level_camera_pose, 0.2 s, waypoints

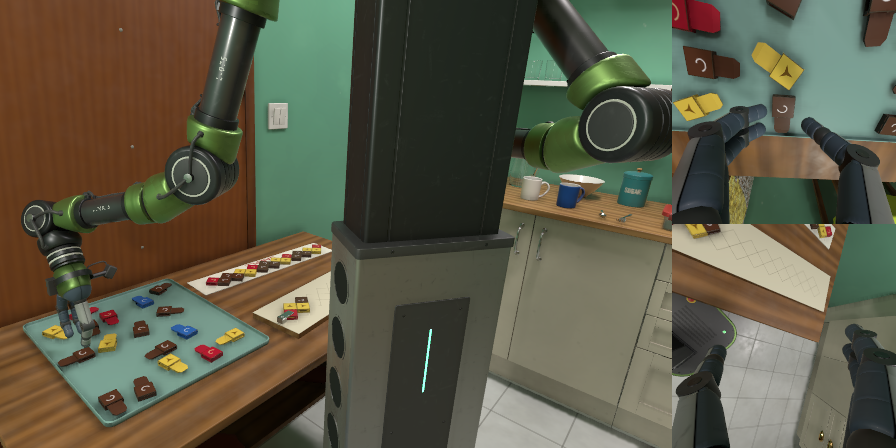R 212 326 986, -17 83 53, 25 -48 84, 126, tips 0 -75 146, 12 74 147, -12 74 147. L -493 509 770, 0 100 0, 74 0 -67, 38, tips 0 28 145, 12 -27 146, -12 -28 147. Base. Camera 570, 1 31 95, 100 -5 0
R553581496483583553525452584126t500500500i500500500m500500500 L377627442500600500574500433038t500500500i500500500m500500500 B500500500

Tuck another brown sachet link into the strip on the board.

L377628443500600500574500433038
